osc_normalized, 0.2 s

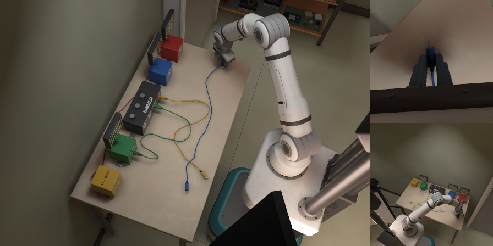R 476 -388 36, -9 -15 -98, -85 52 0, 13. Base. Camera 228 683 1416, 18 -44 -88, -90 -43 3

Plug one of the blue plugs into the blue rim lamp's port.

[0.037, 0.056, 0.072, -0.001, -0.001, 0.219, 0.99, 0.000, 0.000, 0.000]
